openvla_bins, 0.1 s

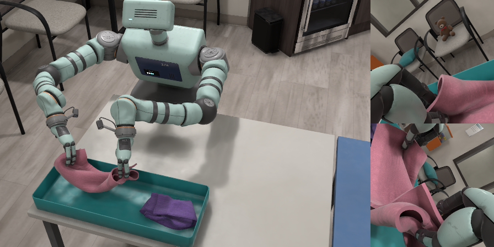R -368 119 1337, -2 95 32, 54 28 -79, 4, tips 18 33 103, 19 50 106, 3 49 105. L -194 156 1293, -9 88 46, -21 -47 86, 2, tips 12 -27 105, 17 -42 105, 2 -40 106. Base. Camera 1072, 0 -76 -64

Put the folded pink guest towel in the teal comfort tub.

126 136 132 128 128 128 0 128 128 128 128 128 128 128 128 128 127 136 132 128 128 128 0 128 128 128 128 128 128 128 128 128 128 128 128
